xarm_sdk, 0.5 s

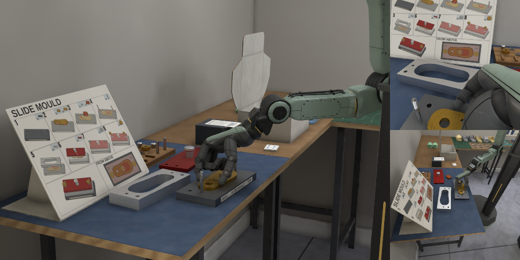R 195 462 46, -29 49 -82, 86 50 0, 31, tips 20 21 149, 20 90 150, 8 53 89, -13 48 80. Base. Camera -1077 1223 545, 85 -47 -24, -49 -87 0
arm.set_servo_cartesian([195.3, 462.2, 46.2, -179.7, -34.7, 120.1])
arm.set_gripper_position(228)
arm.move_thumb(19.6, 21.5, 148.6)
arm.move_index(19.6, 90.0, 149.8)
arm.move_middle(8.3, 52.9, 89.3)
arm.move_ring(-13.3, 48.3, 79.6)
base.move(0.0, 0.0, 0.0)

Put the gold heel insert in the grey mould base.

arm.set_servo_cartesian([195.4, 462.3, 61.9, -179.8, -34.7, 120.1])
arm.set_gripper_position(212)
arm.move_thumb(19.6, 23.6, 148.6)
arm.move_index(19.7, 90.6, 149.8)
arm.move_middle(8.2, 52.9, 89.5)
arm.move_ring(-13.3, 48.3, 79.8)
base.move(0.1, 0.0, 0.0)
